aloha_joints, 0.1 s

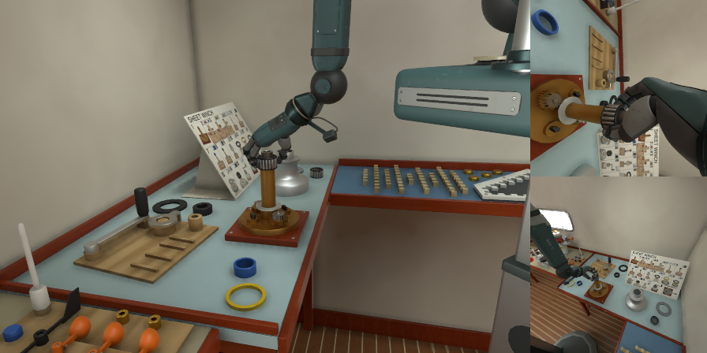R joints -36 44 134 -47 -50, 448 266 183, 56 -16 -81, 27 96 -1, 42, tips 16 17 124, 21 74 125, 4 74 125. Torso joints 814. Base. Camera -300 659 408, 85 -44 -30, -47 -88 -4
[-0.637, 0.773, 2.331, -0.826, -0.881, 0.44, 0.016, 0.017, 0.124, 0.021, 0.074, 0.125, 0.004, 0.074, 0.125, 0.814, 0.000, 0.000, 0.000]

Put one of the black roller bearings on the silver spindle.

[-0.636, 0.785, 2.327, -0.833, -0.882, 0.29, 0.016, 0.032, 0.122, 0.021, 0.063, 0.123, 0.004, 0.069, 0.124, 0.814, 0.000, 0.000, 0.000]
